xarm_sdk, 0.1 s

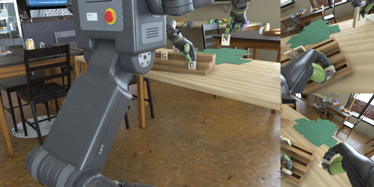R 620 -134 969, -5 34 -94, 99 15 0, 7, tips 16 36 124, 24 58 125, 7 58 125, -10 43 56, -22 42 51. L 541 10 843, 5 -33 -94, -99 -15 0, 15, tips 15 -31 124, 24 -61 126, 6 -61 125, -10 -41 66, -22 -39 59. Base. Camera -651 -651 1127, 72 61 -32, 64 -77 -4
right.set_servo_cartesian([619.9, -134.3, 969.2, -179.9, -20.2, 98.8])
right.set_gripper_position(60)
right.move_thumb(15.6, 36.2, 124.2)
right.move_index(24.1, 58.1, 125.1)
right.move_middle(7.1, 57.8, 125.3)
right.move_ring(-10.0, 42.8, 56.1)
right.move_little(-21.7, 41.6, 51.1)
left.set_servo_cartesian([541.3, 9.9, 842.6, -180.0, -19.5, -81.5])
left.set_gripper_position(131)
left.move_thumb(15.5, -31.0, 124.2)
left.move_index(23.8, -60.6, 125.6)
left.move_middle(5.8, -60.8, 125.4)
left.move_ring(-9.8, -40.7, 65.9)
left.move_little(-21.6, -39.4, 59.1)
base.move(0.0, 0.0, 0.0)

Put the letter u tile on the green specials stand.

right.set_servo_cartesian([619.9, -134.5, 969.7, -179.9, -20.1, 98.8])
right.set_gripper_position(0)
right.move_thumb(17.2, 54.4, 117.3)
right.move_index(21.8, 49.4, 121.6)
right.move_middle(6.0, 48.1, 120.6)
right.move_ring(-10.5, 42.3, 56.5)
right.move_little(-21.0, 40.8, 51.9)
left.set_servo_cartesian([541.0, 10.1, 839.5, -179.9, -19.6, -81.5])
left.set_gripper_position(60)
left.move_thumb(15.5, -34.9, 124.2)
left.move_index(23.8, -54.6, 125.6)
left.move_middle(5.8, -55.8, 125.4)
left.move_little(-21.7, -39.4, 58.5)
base.move(0.1, 0.2, 0.0)
